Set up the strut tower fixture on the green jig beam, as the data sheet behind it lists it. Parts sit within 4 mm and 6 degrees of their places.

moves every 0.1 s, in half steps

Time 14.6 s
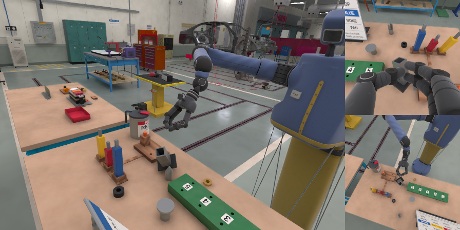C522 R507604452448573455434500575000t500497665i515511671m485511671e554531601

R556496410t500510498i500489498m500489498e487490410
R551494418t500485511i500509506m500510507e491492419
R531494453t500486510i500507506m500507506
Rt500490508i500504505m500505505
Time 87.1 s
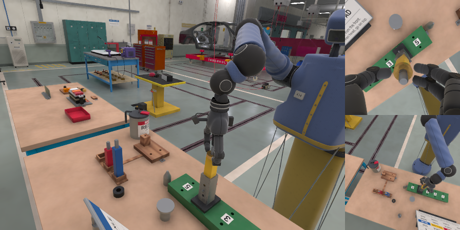C522 R543598392501600501502499600048t500464659i515534661m485535661e592494493

R503446499t500498502
R499436502
R481444517502504501500
R460464535503508499500
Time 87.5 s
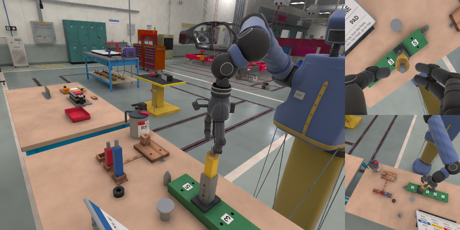C522 R541586394500600501503499600053t500462661i515537664m485537664e596489492

R444506546503510499500
R438546550503512499500
R439568551504514500500
R443570548504514500500
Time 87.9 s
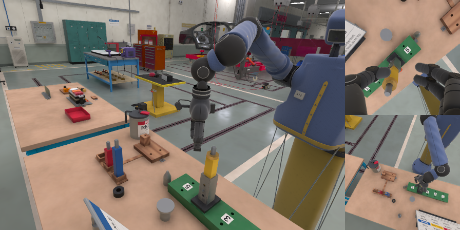C522 R529591403502600502510497599053t500462661i515537664m485537664e590495495

R449568545504514500500
R452572544504514500500
R453578542503514502500
R452578540503514502500
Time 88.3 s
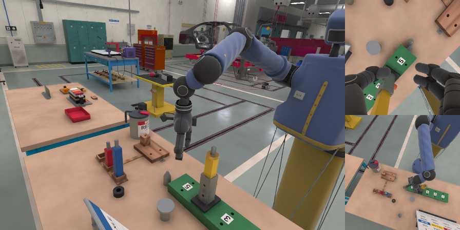C522 R515610414503600506522494597053t500462661i515537664m485537664e583506497

R454580541504514500500
R460580535503514502500
R468582532503512502500
R473582531503512502500
